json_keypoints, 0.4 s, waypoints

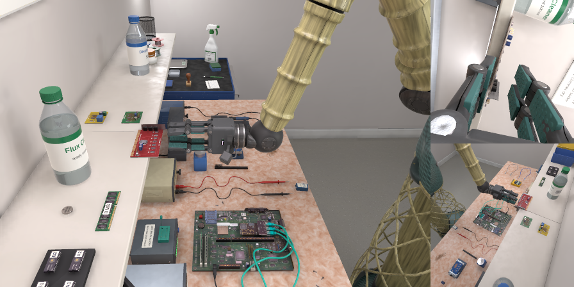R 695 -634 400, 70 -71 0, 0 0 100, 30. Camera 1145 -94 839, -62 -56 -55, -68 74 2
{"arm": {"points": [610.7, -548.1, 399.9, 694.6, -633.8, 374.7, 694.8, -633.7, 424.7]}}

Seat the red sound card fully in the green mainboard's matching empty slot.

{"arm": {"points": [614.9, -549.6, 398.9, 699.0, -635.2, 376.7, 698.9, -635.4, 420.7]}}
